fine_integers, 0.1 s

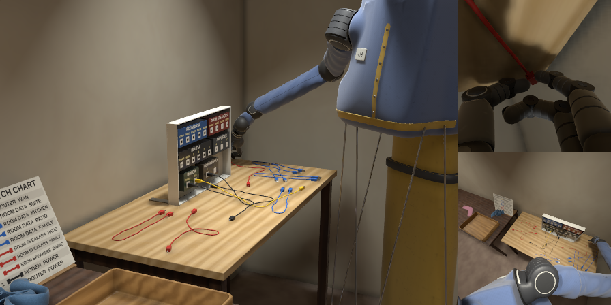R 116 -1152 855, -1 -69 -72, 77 -46 43, 0, tips 0 -19 167, 15 8 173, -15 -25 119. Base. Camera 1460 1491 1573, -45 -86 -23, -89 46 0
11637,-115204,85550,21917,10315,-4247,0,0,-1907,16667,1517,841,17327,-1517,-2539,11879,0,0,0

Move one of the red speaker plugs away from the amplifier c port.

11610,-115183,85581,21918,10318,-4245,50,0,-3007,16967,1517,1341,17527,-1517,-2541,11863,-4,5,-6
